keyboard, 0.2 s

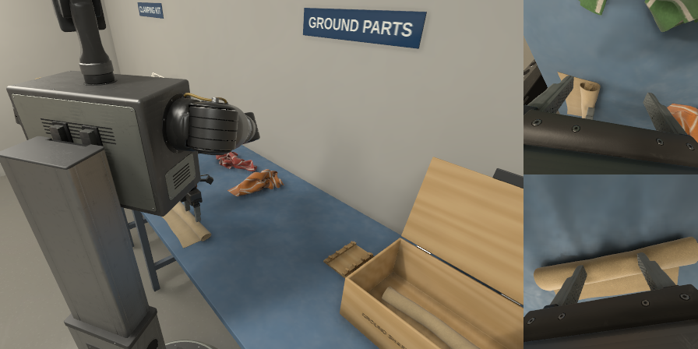R -286 760 1030, 0 100 0, 61 0 -79, 80. L -397 718 1219, 26 91 -33, 79 0 62, 110. Base. Camera 803, -1 49 87, 100 1 0

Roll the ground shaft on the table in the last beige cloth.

R> a11 s8
